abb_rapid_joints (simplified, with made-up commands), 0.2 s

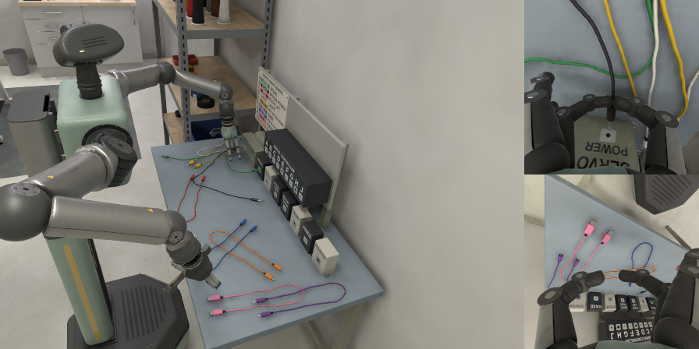R joints 54 128 -79 137 -43 12 -16, 264 -448 157, 28 26 -93, -52 85 8, 18, tips 0 -19 129, 23 100 131, 0 17 130, -23 100 131. L joints 84 45 -102 69 -67 5 24, 618 360 35, 7 -9 -99, 2 100 -9, 0, tips 0 11 129, 23 -84 142, 0 -7 131, -23 -88 141. Torso joints 747. Base. Camera 99 -1102 1020, 36 73 -59, 92 -39 8
T_ROB_R: MoveAbsJ [54.4,127.8,-79.2,137.3,-42.6,12.3,-16.3], v10, fine, tool0;
T_ROB_R: g_MoveTo 17.9;
T_ROB_R: Set_thumb [0.0,-18.8,128.8];
T_ROB_R: Set_index [23.0,100.3,131.3];
T_ROB_R: Set_middle [0.0,16.8,130.2];
T_ROB_R: Set_ring [-23.0,100.3,131.3];
T_ROB_L: MoveAbsJ [83.8,45.3,-102.2,68.7,-67.3,4.9,23.7], v10, fine, tool0;
T_ROB_L: g_MoveTo 0.0;
T_ROB_L: Set_thumb [0.0,10.5,129.1];
T_ROB_L: Set_index [23.0,-84.2,142.1];
T_ROB_L: Set_middle [0.0,-6.6,131.0];
T_ROB_L: Set_ring [-23.0,-88.0,140.6];
Set_torso [746.6];
Set_base [0.0,0.0,0.0];

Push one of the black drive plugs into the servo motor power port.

T_ROB_R: g_MoveTo 18.3;
T_ROB_R: Set_thumb [0.0,-18.4,128.6];
T_ROB_R: Set_index [23.0,103.2,128.5];
T_ROB_R: Set_middle [0.0,16.8,130.6];
T_ROB_R: Set_ring [-23.0,103.2,128.5];
T_ROB_L: MoveAbsJ [84.2,43.5,-102.6,65.9,-68.6,6.2,22.8], v60, fine, tool0;
T_ROB_L: Set_thumb [0.0,-2.0,120.5];
T_ROB_L: Set_index [23.0,-80.6,144.1];
T_ROB_L: Set_middle [0.0,13.9,116.0];
T_ROB_L: Set_ring [-23.0,-90.9,138.7];
Set_base [0.1,0.0,0.0];
